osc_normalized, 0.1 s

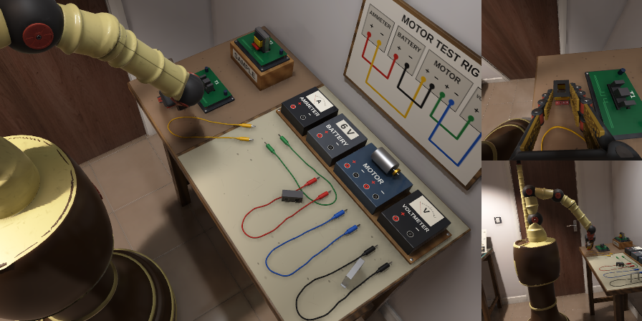R 544 126 888, 15 67 -72, 98 -22 0, 35. Camera 120 -702 1851, 37 43 -83, 75 -66 -1

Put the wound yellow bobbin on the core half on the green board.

[0.011, -0.003, 0.047, -0.041, 0.013, -0.082, 0.63]
